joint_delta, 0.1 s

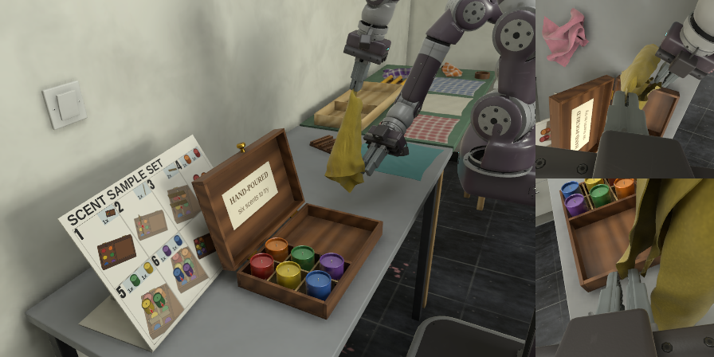R joints -29 0 79 81 120 45 -159, 362 131 138, 21 81 -54, 97 -25 0, 10. L joints -16 -4 11 109 -5 49 -71, 407 102 349, 26 -1 -97, -97 0 -26, 2. Torso joints 720. Base. Camera 16 1147 650, 48 -75 -45, -85 -52 -6

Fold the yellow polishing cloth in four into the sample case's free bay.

R503502513479490497510490 L500503497506500493500501 T503 B500500500
